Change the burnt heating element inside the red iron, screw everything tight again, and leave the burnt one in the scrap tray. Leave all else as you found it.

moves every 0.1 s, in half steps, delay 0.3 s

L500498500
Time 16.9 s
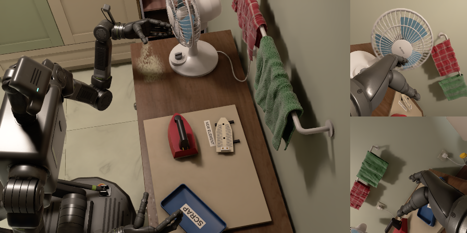C554 R473792381551482584585497448096t515488623i521606624m504606625r487607622l472604602e365850353 L468769539568487428427493432096t515512623i521394624m504394625r487393622l472396602e398845528

hold
Li501500500r500511501l500502501
Li502500500m501500500r500542494l502524507
Li502500500m502500500r502563467l506554496
Lr503549448l507560468
Ll505537455
Lr501503481l501510466
Ll500500486
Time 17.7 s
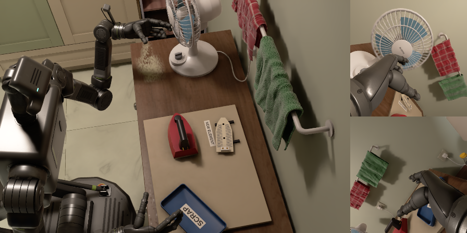C554 R473792381551482584585497448096t515488623i521606624m504606625r487607622l472604602e365850353 L468769539568487428427493432096t515512623i523395624m505394625r488439612l474425609e398845528

Li500502501r500500495l500499494
L501502490505504502500t500494501i500509501m500506500
L502506478514508501500t500489501i500514501m500512500
L502512467524512502500t500488501i501512500m500512500
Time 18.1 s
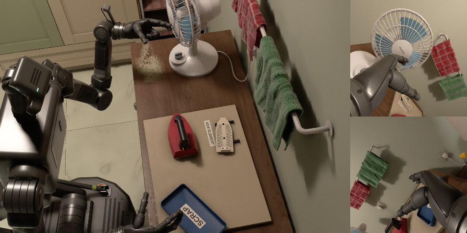C554 R473792381551482584585497448096t515488623i521606624m504606625r487607622l472604602e365850353 L468769539568487428427493432096t515512623i523394624m506394625r490460571l478462563e398845528

L502516458531516503500t500487500i501510500m500512500
L501516453533518502500t500488500i500511500m500512500
L503516452533520502500t500487500i500511500m500512500
L503516452534520504500t500488500i500511500m501512500
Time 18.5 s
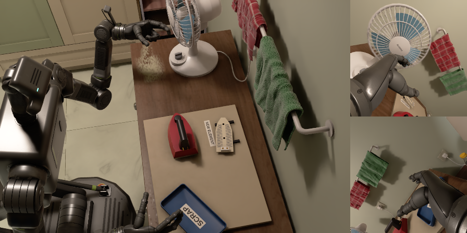C554 R473792381551482584585497448096t515488623i521606624m504606625r487607622l472604602e365850353 L468770535565494424424498435080t515502624i523408626m506405625r490460566l479461560e397845530

L503516452534518504500t500489500i500505500m501511500
L503516452534518504500t500497500i500505500m500505500
L503514452533518502500t500498500m500504500
L502512455531518503500t500501500i500502500m500501500e509484520
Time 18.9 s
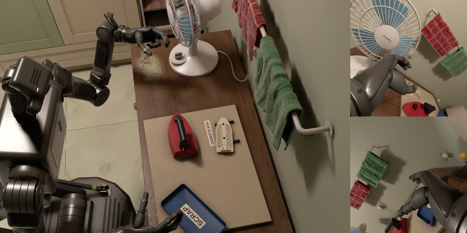C554 R473792381551482584585497448096t515488623i521606624m504606625r487607622l472604602e365850353 L468775525554514417416510447051t515486624i524422626m506420625r490460566l479461560e395843534

L502510462526514501500t501488498i499506499m500507498r500499498l500500498e510486517
L502506476517508502500t500498500i500501500m500501500r500499500l501500500e507490512
L500504488507504501500t500493499i500504499m500503499r500500499l501500500
Lt499504501i500498500m500497501r500500501l500500501
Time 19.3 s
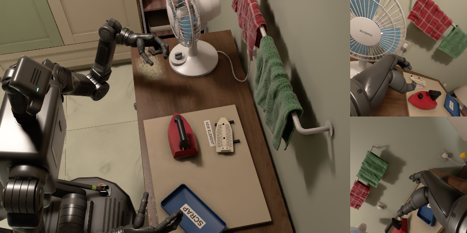C554 R473792381551482584585497448096t515488623i521606624m504606625r487607622l472604602e365850353 L468779516543534416410519462040t515482624i524426626m507427625r490460566l479461560e395840539

R499498498 Li500498500
hold
hold
hold
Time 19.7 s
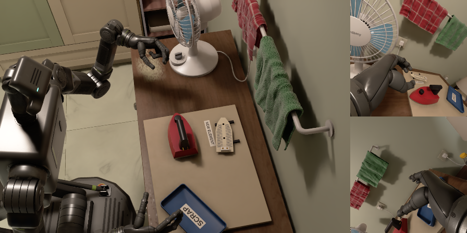C554 R473792381551482584585497448096t515488623i521606624m504606625r487607622l472604602e365850353 L468780513539541418408522467031t515476624i524430625m506429625r490460565l479461559e396839540

L502496499
hold
hold
hold
R500496500 L499496498
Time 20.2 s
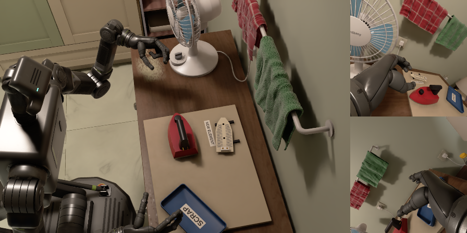C554 R473792381551482584585497448096t515488623i521606624m504606625r487607622l472604602e365850353 L469780513539540417408522467037t515479625i524428625m506427625r490460566l478461560e396839540

R500486500e498486492 L497486499e484482516
R497470499e496466484 L497468499e469460527
R497452499499500498500e494448481 L496452500501500497500e462440530
R497442499e498444485 L496442500e467432530
R499442498e501444486 L499442498e472430527
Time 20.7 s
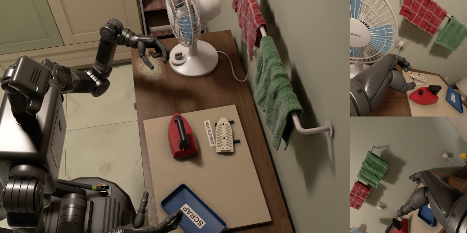C554 R473790381551482584585497448096t515488623i521606624m504606625r487607622l472604602e366849352 L469778513539540417408522467037t515479625i524428625m506427625r490460566l478461560e395837542

R500452500e497448490 L502452499e478438517
R502458499e495450491 L502456499e479444512
R502458499e496450493 L502458499e481444511
R502460499e495450491 L502458499e481444511
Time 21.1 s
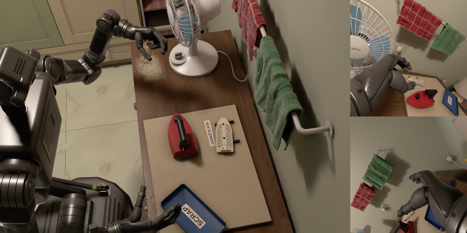C554 R472779381551482584585496448096t515488623i521606624m504606625r487607622l472604602e365839349 L468767513540540417408523467037t515479625i524428625m506427625r490460566l478461560e389824548

R502460499e493450492 L502462499501500502500e479444512
R503466498e490448490 L503466501e476446511
R503476498501500502500e487452489 L504476500e474454507
R502492499e490470490 Le479472507
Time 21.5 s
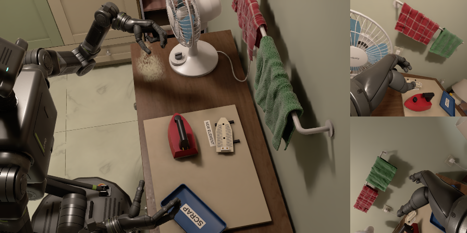C554 R472771382551482584585496448096t515488623i521606624m504606625r487607622l472604602e365829347 L468759513540540417408522467037t515479625i524428625m506427625r490460566l478461560e385813550

R502500499e494490494
hold
hold
hold
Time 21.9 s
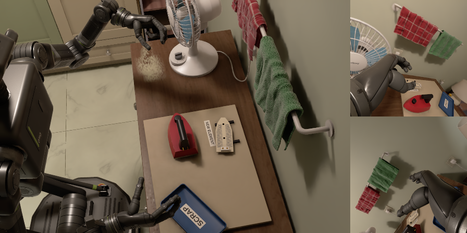C554 R473767381551482584585497448096t515488623i521606624m504606625r487607622l472604602e362820345 L468755513539541418408522467037t515479625i524428625m506427625r490460566l478461560e380804552

hold
L503498496 B500500501
L507498492498502501500 B500500504
L510498485 B500500508
L514498481500504500500 B500500512
L517498477500506500500 B500500515
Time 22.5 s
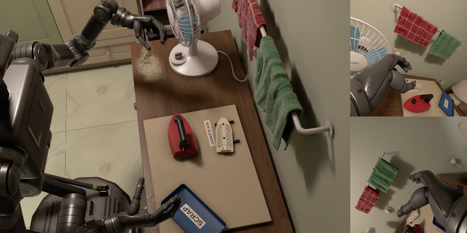C554 R473767381551482584585497448096t515488623i521606624m504606625r487607622l472604602e363820345 L468755513539541418408522467037t515479625i524428625m506427625r490460566l478461560e380804553

L521500472500508500500 B500500518
L522500469500508500500 B500500519
L523500467500508500500 B500500521
L524498466500508500500 B500500522
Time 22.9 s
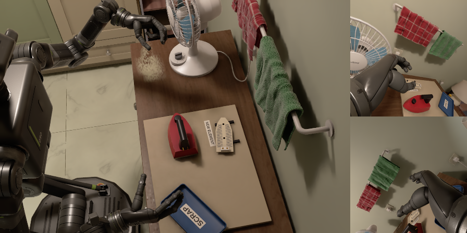C554 R475767385548482586587497451096t515488623i521606624m504606625r487607622l472604602e366820345 L468755513540540418408522467037t515479625i524428625m506427625r490460566l478461560e379803553

L524498466500510500500 B500500522
L524498466500510500500 B500500521
L522498469500508500500 B500500519
L519498473500506500500 B500500517
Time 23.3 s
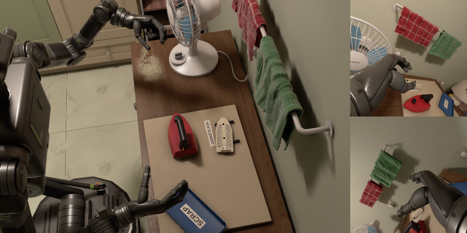C554 R478767393543482589590497456096t515488623i521606624m504606625r487607622l472604602e372820346 L468755513540540418408522466037t515479625i524428625m506427625r490460566l478461560e377802554

L517498477500506500500 B500500514
L513498481 B500500512
L508498486500502500500 B500500508
L505500493 B500500504
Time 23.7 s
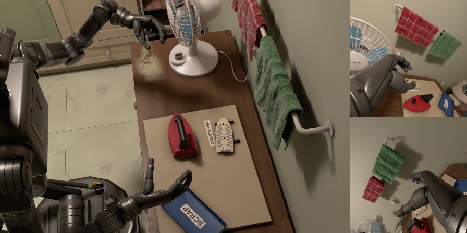C554 R480767400537482591592497461096t515488623i521606624m504606625r487607622l472604602e377820347 L468755513540541418408522466037t515479625i524428625m506427625r490460566l478461560e376801554

hold
hold
hold
hold
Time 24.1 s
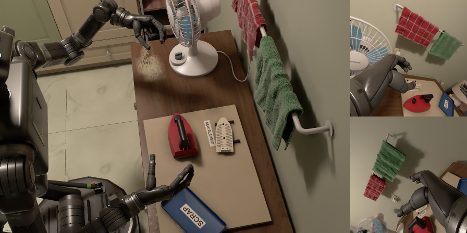C554 R481767403535482592593497464096t515488623i521606624m504606625r487607622l472604602e379820347 L468755513540540418408521466037t515479625i524428625m506427625r490460566l478461560e375801553

Ri501500500r500492501l500499501
Ri502500500m501500500r500462496l502480507
Rm502500500r502438471l505448498
Rm502500500r502448450l507438471
Ri501500500r503476452l505461452
Rl502488464
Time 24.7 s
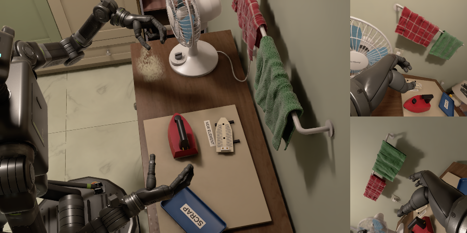C554 R481767403535482592593497464096t515488623i523605624m505606625r487579621l473590608e379820347 L468755513540540418409521466037t515479625i524428625m506427625r490460566l478461560e376801553

Rl500501484
Rr500500498
R500498500l500501497
R499494503504498500500
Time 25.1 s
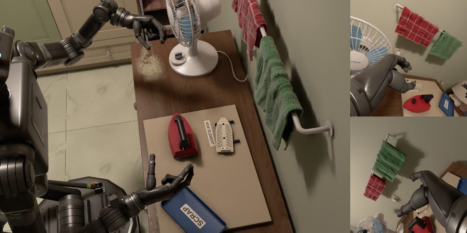C554 R481767403535482592593497464096t515488623i524605624m506606625r490540567l479538563e379820347 L468755513540540418409521466037t515479625i524428625m506427625r490460566l478461560e375801553

R498486505512494500500
R498478508520490503500
R496468509528488505500e514498497
R494458510535484505500e519496496
R492450511543478508500e523496496
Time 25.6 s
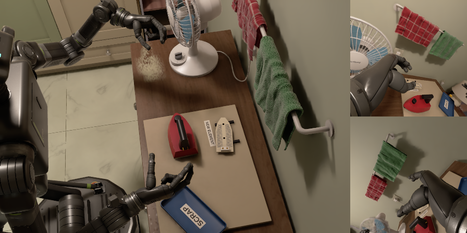C554 R481766403533479592594498465096t515488623i524605624m506606625r490540566l478539560e380820347 L468755513540540418409521466037t515479625i524428625m506427625r490460566l478461560e375801553

R494444510549474509500e526494497
R493440508556470514500e529494495
R495434503563466518500e532492496
R497434499569462521500e535492497
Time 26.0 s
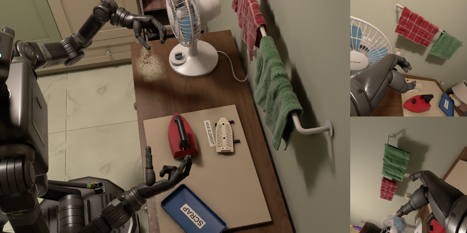C554 R480757405524459588597509477096t515488623i524605624m506606625r490540566l478539560e383819347 L468755513540540418409521466037t515479625i524428625m506427625r490460566l478461560e376801553

R501432493573458523500e538488495
R507438487576454529500e540488494
R514442483579450534500e543486494
R522450483582446539500e543484494
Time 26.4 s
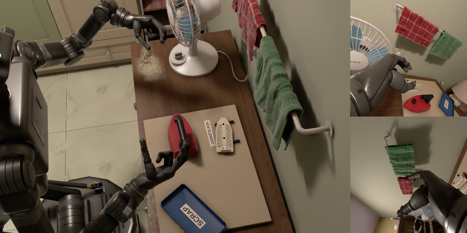C554 R478744405513427567597523507096t515488623i524605624m506606625r490540566l478539560e390818346 L468755513540540418409522466037t515479625i524428625m506427625r490460566l478461560e376801553

R531458482582444544500
R540470485582442548500
R546482488582440552500
R553496496581440555500
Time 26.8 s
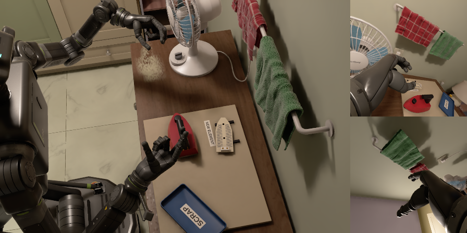C554 R481731401517404524580527553096t515488623i524605624m506606625r490540566l478539560e398815345 L468755513540540418409521466037t515479625i524428625m506427625r490460566l478461560e376801553

R558508504580442561500
R557520516577442564500
R553530525572444567500
R549540534571446570500
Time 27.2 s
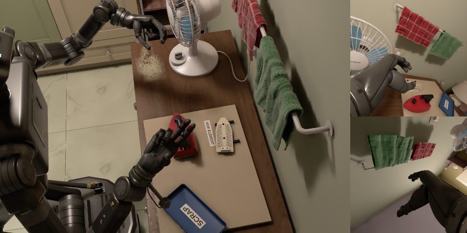C554 R491728397549414483543507590096t515488623i524605624m506606625r490540566l478539560e407811344 L468755513540540418409521466037t515479625i524428625m506427625r490460566l478461560e376801553

R541548541566450573500
R532556549563456575500e535466489
R520562553556460576500e533462486
R511568551552466576500e529464486 L499498498
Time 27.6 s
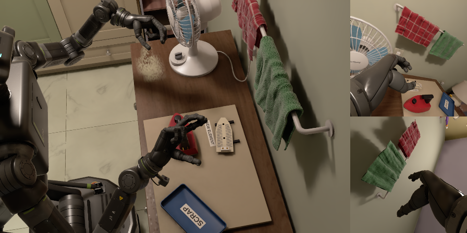C554 R504735401588459476512469594096t515488623i524605624m506606625r490540566l478539560e415805343 L468755513540540418409521466037t515479625i524428625m506427625r490460566l478461560e376801553

R501568550545470576500e525466488
R491570546539476574500e521466488
R484570541534480573500e518468487
R479572532526486570500e515470487
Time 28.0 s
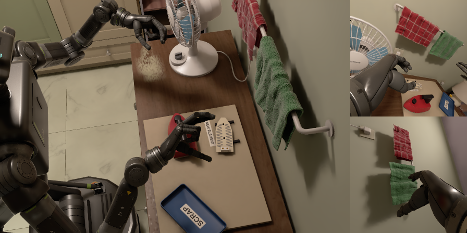C554 R510750413599516497512438578096t515488623i524605624m506606625r490540566l478539560e422799341 L468755513540540418409521466037t515479625i524428625m506427625r490460566l478461560e376801553

R475574525519490567500e513472486
R472574516514494561500e508474486
R473574508509496557500e505476484
R475570500502498549500e503480485
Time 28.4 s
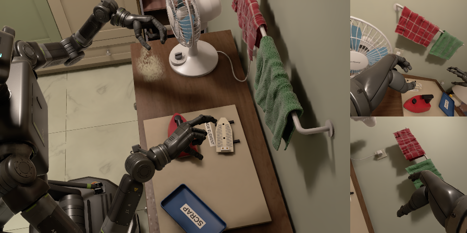C554 R507767422578560519536433565096t515488623i524605624m506606625r490540566l478539560e426793339 L468755513540540418409521466037t515479625i524428625m506427625r490460566l478461560e376801553

R476562495499500544500e502482487
R477552492500502537500e499486489
R482540492500502528500e500488491
R485528494499500519500e499492494
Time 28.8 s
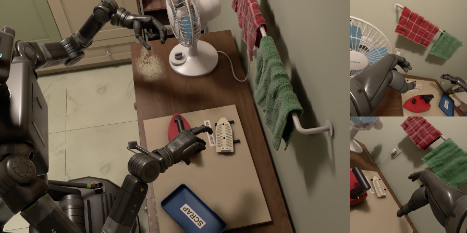C554 R500783424548584526558447562096t515488623i524605624m506606625r490540566l478539560e427788336 L468755513540540418409521466037t515479625i524428625m506427625r490460566l478461560e376801553

R491516496500500512500
hold
hold
hold
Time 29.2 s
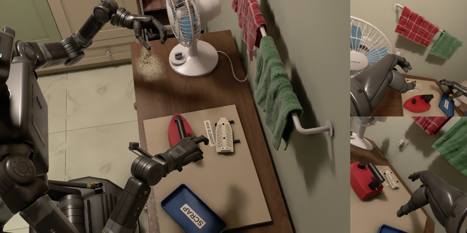C554 R496793423530592525568461561096t515488623i524605624m506606625r490540566l478539560e426786334 L468755513540541418409521466037t515479625i524428625m506427625r490460566l478461560e376801553

hold
hold
hold
R497496499
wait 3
L505508488510506501500
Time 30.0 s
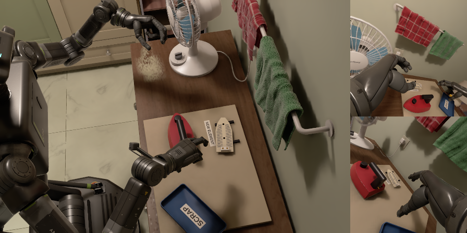C554 R495793423528593525569462561096t515488623i524605624m506606625r490540566l478539560e426786333 L468755513540540418409521466037t515479625i524428625m506427625r490460566l478461560e375801553

L511520475522512502500
L519534460534520504500
L523542448543524503500
L527546441549526505500
L526550440550526504500
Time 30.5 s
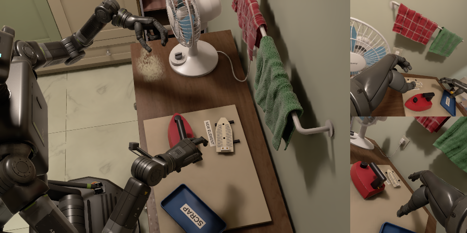C554 R495793423528593525569462561096t515488623i524605624m506606625r490540566l478539560e426785333 L469757511537546419407523471037t515479625i524428625m506427625r490460566l478461560e377800554

L526550440550526504500
L526552440550528504500
L528552439550528504500
L526554440549526505500
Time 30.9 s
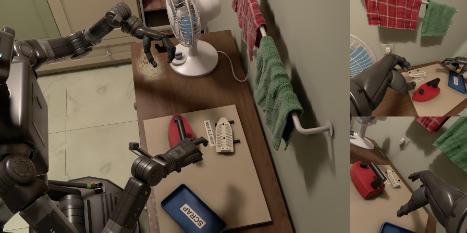C554 R495793423528593525569462561096t515488623i524605624m506606625r490540566l478539560e426785333 L474768501522571433403526495037t515479625i524428625m506427625r490460566l478461560e387794555

L525554438549526505500
L522556437550526504500
L521556440548526503500
L518556446543524503500
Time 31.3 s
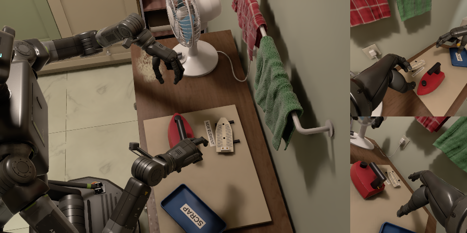C554 R495793423528593525569462561096t515488623i524605624m506606625r490540566l478539560e426785333 L479780489509590458404519522037t515479625i524428625m506427625r490460566l478461560e400788550

L513548463533518502500
L507536475523512501500
L503518489512506500500
hold
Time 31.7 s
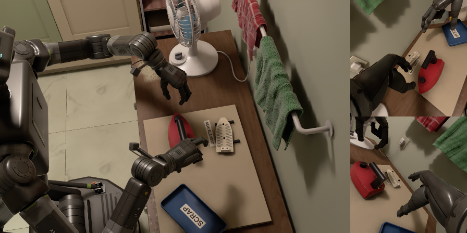C554 R495793423528593525569462561096t515488623i524605624m506606625r490540566l478539560e426785333 L484792478501599489410505544037t515479625i524428625m506427625r490460566l478461560e412784541

hold
hold
hold
hold
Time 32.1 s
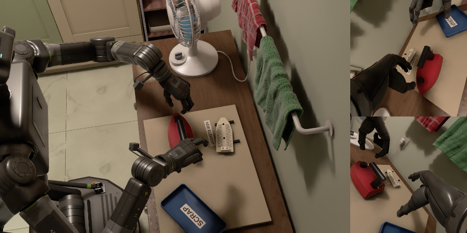C554 R495793423528593525569462561096t515488623i524605624m506606625r490540566l478539560e426785333 L485797475500600500413500549037t515479625i524428625m506427625r490460566l478461560e415783537

hold
L495498503
hold
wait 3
Le501478518
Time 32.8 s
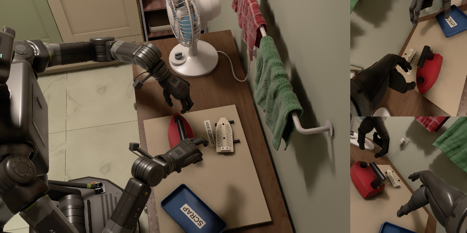C554 R495793423528593525569462561096t515488623i524605624m506606625r490540566l478539560e426785333 L485797476500600500413500549037t515479625i524428625m506427625r490460566l478461560e415783538

Le502452533
Le502436540
Le500434537
Le500434532
Le501434527
Le501434522
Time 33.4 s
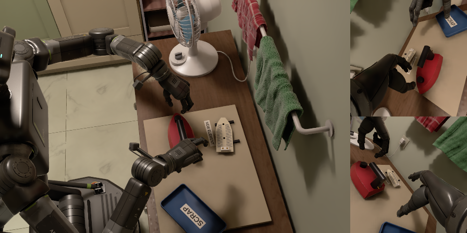C554 R495793423528593525569462561096t515488623i524605624m506606625r490540566l478539560e426785333 L485797476500600500413500549037t515479625i524428625m506427625r490460566l478461560e415776543

Le501432518
Le501430513
Le500434509
hold
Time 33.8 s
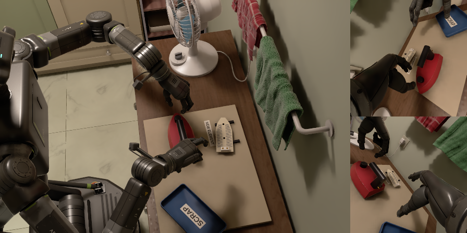C554 R495793423528593525569462561096t515488623i524605624m506606625r490540566l478539560e426786333 L485797476500600500413500549037t515479625i524428625m506427625r490460566l478461560e415763548

hold
hold
hold
L495514503e498502501
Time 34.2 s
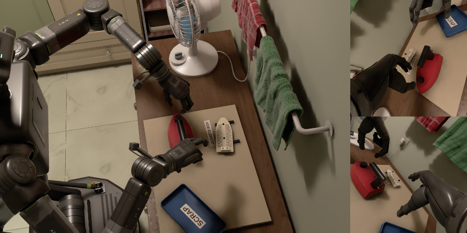C554 R495793423528593525569462561096t515488623i524605624m506606625r490540566l478539560e426786333 L485797476500600500413500549037t515479625i524428625m506427625r490460566l478461560e415751550

L492532502e497510502
L492548502e497520502
R498498501 L496552500
L496554500
L497546499t500496500i500502500m500503500
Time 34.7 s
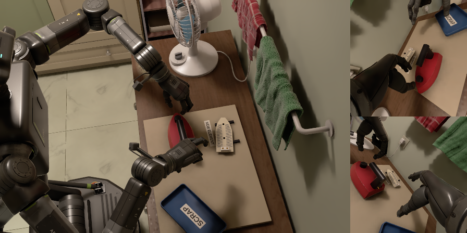C554 R495793423528593525569462561096t515488623i524605624m506606625r490540566l478539560e426785333 L484800476500600500413500549037t515479625i524428625m506427625r490460566l478461560e415751551

L498538501t500494500i500504500m500505500
L498528501t500494500i500504500m500505500
L498514501t500495500i500504500m500505500
Lt500496500i500504500m500505500
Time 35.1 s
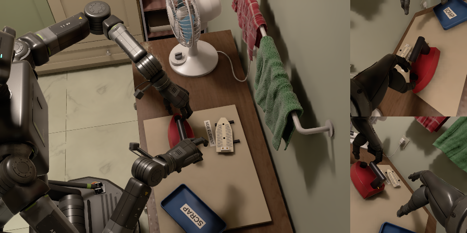C554 R496793423528593525569462561096t515488623i524605624m506606625r490540566l478539560e426786333 L484811476500600500413500549036t515479625i524428625m506428625r490460566l478461560e414757550

Lt500500499i500502500m500501500
Lt501494499i500501500m500502499r500500499l500500499
Lt501486496i499505498m500505497r500500497l501500497
Lt502480494i499508498m499509497
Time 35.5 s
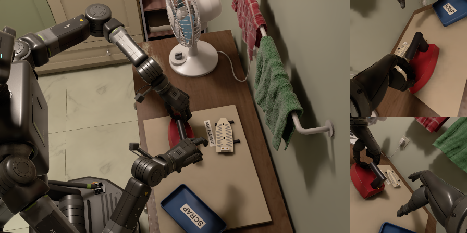C554 R495793423528593525569462561096t515488623i524605624m506606625r490540566l478539560e426786333 L484815476500600500413500549023t515472625i524433625m506434625r490460566l478461560e414759550

Lm499508497r500500497l501499497
Li499508498m500509497r500500497l501499497
Lm500509497r500500497
Lt502480493i499509497m500510496r500500497l500500498
Lt502479493r500500497l500500498
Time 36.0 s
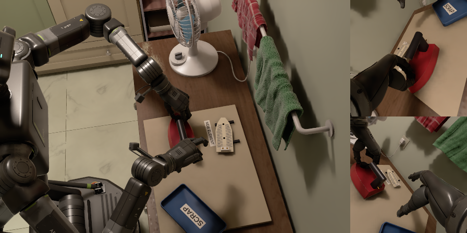C554 R495793423528593525569462561096t515488623i524605624m506606625r490540566l478539560e426786333 L484815476500600500413500549019t515469624i523435625m506436625r490460563l479461557e414759550

L498496501500486500500l500500498
L498496501500460500500r500499498l500499498
L497498499500430500500
L497498499500408500500e530512460
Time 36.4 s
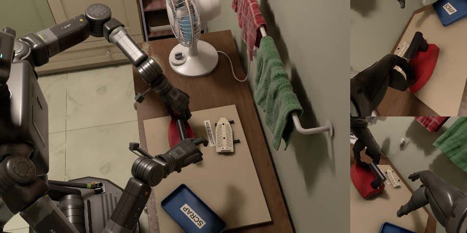C554 R495793423528593525569462561096t515488623i524605624m506606625r490540566l478539560e426786333 L484815476500600500413500549018t515469624i524436625m506436625r491460559l479460554e414759550

L500498500501404497500r499499499l500499499
L500498500501414497500
L498498501502438499500
L498498501500468500500r500499499
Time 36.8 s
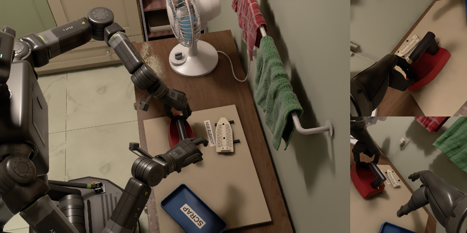C554 R495793423528593525569462561096t515488623i524605624m506606625r490540566l478539560e426785333 L484815476499600500400499509018t515469624i524436625m507436625r491459557l479459552e417761546

hold
L499498503500498500500
hold
L499498503500496500500t502481494i499507498m499508497r500499500e503492498
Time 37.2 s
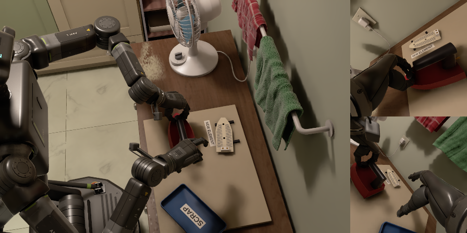C554 R495793423528593525569462561096t515488623i524605624m506606625r490540566l478539560e426785333 L484815476500600500406500466018t515469624i524436625m507436625r490458556l478458551e423764538

L499498503500472500500t501485496i499505499m499506498
L499498503500444500500t501488496i499504499m500505498
L498498501500416500500t501490497i499503499m500504499
L498500501500402500500t501491498m500503499e536506418
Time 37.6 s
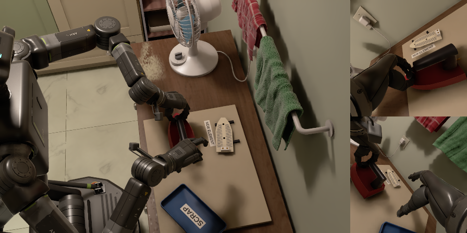C554 R495793423528593525569462561096t515488623i524605624m506606625r490540566l478539560e426785333 L484815476500600500407500464018t515469624i524436625m506436625r490457556l478458551e423763537

L497500502500406500500t501491498i500502500e537480422
L497498502503422501500t501494499i500501500m500502499e531462437
L497498504502454499500t500498500i500501500m500501500e520466461
L497496504500486500500t500501500i500500499m500499500e508472489
